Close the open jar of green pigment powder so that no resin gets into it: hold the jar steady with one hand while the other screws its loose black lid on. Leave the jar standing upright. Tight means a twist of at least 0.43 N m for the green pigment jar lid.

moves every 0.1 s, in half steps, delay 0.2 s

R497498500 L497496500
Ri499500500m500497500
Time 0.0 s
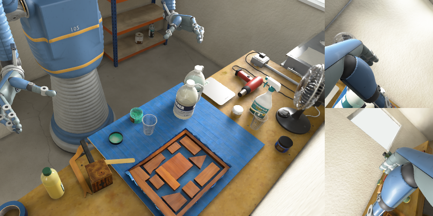C547 R397689417588510454454500411153t526483696i537667699m507668700r478668694e350586492 L553684563477510403409533525154t526517696i537333699m507332700r478331694e516597672

Ri496500500m500469498r500484502
Ri493500499m501430477r500434490
Ri491500499m503414440r502406454
Rm503438433r504421417 L496496502
Rm503474452r504464426
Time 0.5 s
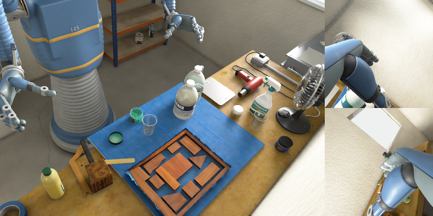C547 R397689417589510455454500411131t526483696i532666698m507613687r478622691e350586492 L553684563477510403409532525154t526517696i537333699m507332700r478331694e516597672

Rm501494481
Rm500498490
Rm500500493
Li499500500m500503500
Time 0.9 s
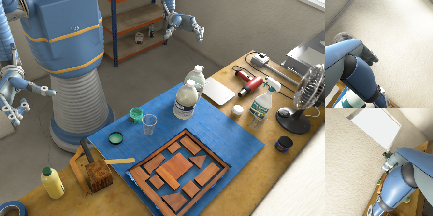C547 R396689417588510454454500411110t526482696i527667697m511570626r482565608e350586492 L553684564477510403409532525154t526517696i537333699m507332700r478331694e516597672

Li496500500m500531498r500517502
Li493500499m501569477r500566490
Li492500499m503585440r502593454
Li494500499m503562433r504579417
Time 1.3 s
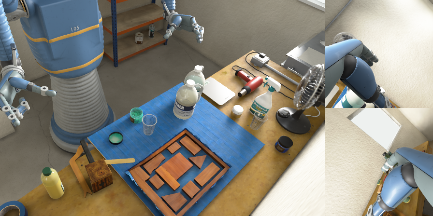C547 R397689417588510454454500411110t526482696i527667697m511570620r482565607e350586492 L553684564477510403409532525148t526517696i534333698m507353699r478343695e516597672

Lm503526452r504536427
hold
Lm500502490r500500488
Lm500500493r500500497
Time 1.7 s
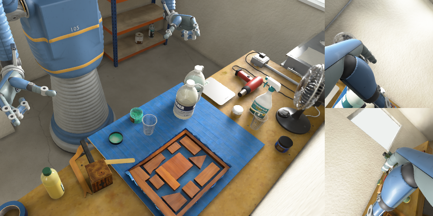C547 R397689417588510454454500411110t526482696i527667697m511570620r482565607e350586492 L553684564477510403409532525110t526518696i527334697m510429628r482435612e516597672

R499498502t500504501i500489502 L496496499t500496501i499512502m500500495
R508506503500496503500t500511502i500481502 L487498488498500496500t500488502i499520503
R521516506500492507500i500483501 L472498474499502492500i500518502
R543534510501484516500t500514500i500487500 L451502448498504486500t500486500i500513500
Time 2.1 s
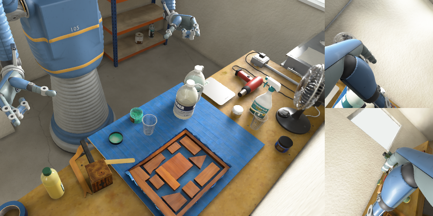C547 R397690417588510454454500411104t527485697i527660699m511570620r482565607e351586492 L553684563477510403409532525104t527515697i527341699m511430620r482435607e516597671

R563550512500476523500t500511500i500488500 L432502427497506480500t500489500i500510500
R578562516501472526500t500510499i500494500e569530502 L419504412495506476500t500490500i500504500
R585568516501470528500t500512500i500495500e574532505 L411504406494506475500t500488500i500505500
R588570519500468530500t500503500i500496500r500500499e577532510 L408504403492506474500t500497500m500500499r500500499
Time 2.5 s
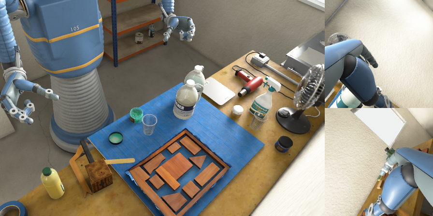C547 R403695418591516461461497408080t527500698i527642700m511570620r482565607e355588491 L547684557476511403412539526079t527499698i526358700m511430620r482435607e518599667

R590568520500468530500t500513501i501484500m500500496r500500496e575530514 L408504403492508474500t500488501i501515500m500500496r500500496
R590568520500468533500t500501500i500498500m500500499r499500500 L408504403493508472500t500497500i500501500m500501500r500501500
R592566521500470533500t500513500i500491500m500500498r500500498 L408504403495508474500m500500501r500500501e502532387
R593568520500470533500t500499499i499508500m500500502r500500502 L408504403495508474500t500501499
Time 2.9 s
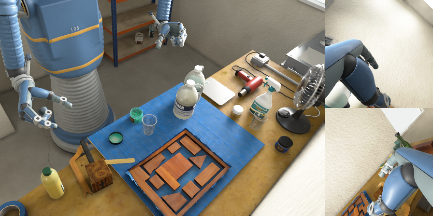C547 R420709422592533480482491402061t527512698i527629700m511570618r482565605e369594493 L531686538475511404420554527062t527488699i527369700m511430617r482435604e522606650

R593568520500470533500m500500502 L408504403495508474500
R593568520499470532500e568534523 L406506402495508474500
R593566520499470532500t500498500e566536525 L406504402495508474500
R594568521499470532500e565540524 L406504402495508474500
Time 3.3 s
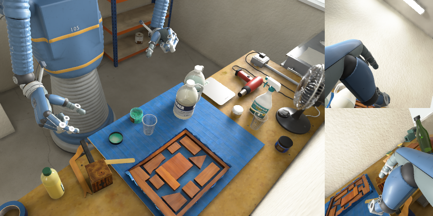C547 R436722426587549497502490400063t527514698i526635700m511570619r482565606e379598496 L516687522473512404431567528064t527487698i527364700m511430619r482435606e521610632

R597568520499470532500e562540521 L408504403494508475500
R594570521499470532500e560544517 L406504405494508475500
R592570521499470532500e556548512 L409504404495508474500
R578576519499470532500e552556504 L411504406493506472500
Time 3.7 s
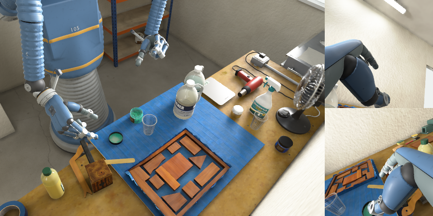C547 R452735430576563513522493403064t527513698i526636700m511570620r482565606e388604499 L501689505471513405443577528064t527487698i527364700m511430619r482435606e515614615

R565578516498472529500 L414504411495506474500
R543570512498478523500 L428502429496504479500
R528552509497486518500 L448500449498504486500
R512528507 L470498473499502492500
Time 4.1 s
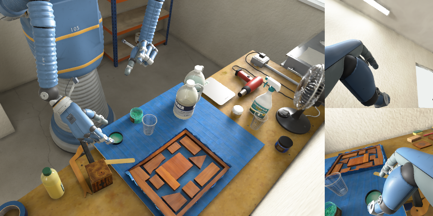C547 R464749434561575526541499409064t527513698i526636700m511570620r482565607e394612498 L486690489470514406456586527064t527487698i527364700m511430619r482435606e508617600

R505510506496498505500 L487496490
hold
hold
hold
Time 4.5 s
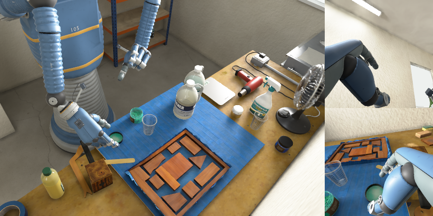C547 R466755434555579528545501411064t527513698i526636700m511570620r482565607e396614499 L481690484469515406461588527064t527487698i527364700m511430619r482435606e506618597

hold
hold
L499496504
R499492504 L498494506
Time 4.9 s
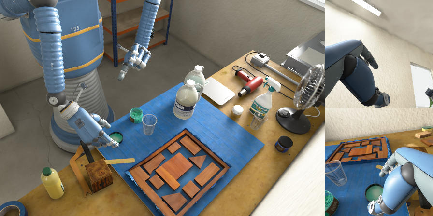C547 R466755434555579528545500411064t527513698i526636700m511570620r482565607e397614499 L481690484469515406461588527064t527487698i527364700m511430619r482435606e506618597

hold
hold
R499496504
hold
hold
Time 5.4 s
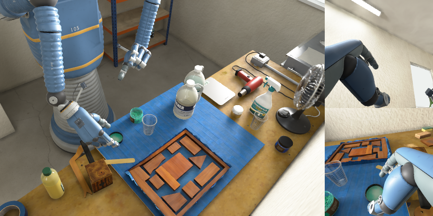C547 R466755435555579528545500411064t527513698i526636700m511570620r482565607e396614499 L481690484469515406461588527064t527487698i527364700m511430619r482435606e506617597

Rt500502500i500499500
R502500504t500509500i500492500m500500498r500500498 L499496504
R504502505t500504500i500497500m500501500r499500500
R505506506t500508500i500493500m500500499r500500499
R505508506t500499500i500501500m500500501r500500501
R508508506
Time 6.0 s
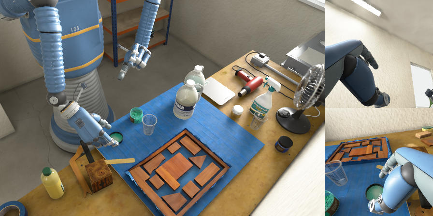C547 R467756435555579528545500411056t527519698i526631700m511570619r481565606e397614499 L481690484469515406461588527064t527487698i527364700m511430619r482435606e506617597

R508508506i500502500
R508508506t500499500
R507508508
R507508508
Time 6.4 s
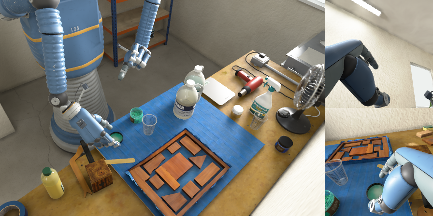C547 R468757435555579528545500411057t527518698i526632700m511570620r482565606e398616499 L481690484469515406461588527064t527487698i527364700m511430619r482435606e506617597

R507508508
R506510505498498499500
R505510504
R500510503
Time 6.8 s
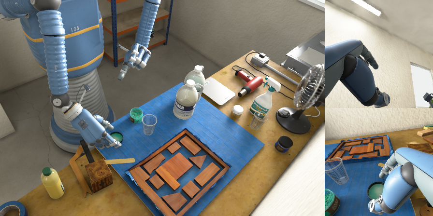C547 R470760436555579528545500411057t527518698i526632700m511570620r482565606e399618499 L481690484469515406461588527064t527487698i527364700m511430619r482435606e506617597

R499510502
R498510503
R498510503
R499510504
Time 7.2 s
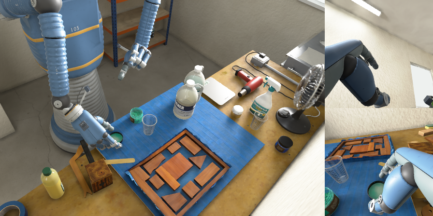C547 R470762436555579528546500411057t527518698i526632700m511570620r482565606e400620498 L481690484469515406461588527064t527487698i527364700m511430619r482435606e506617597

R500510503
R500496503t499500500
Rt498500500
hold
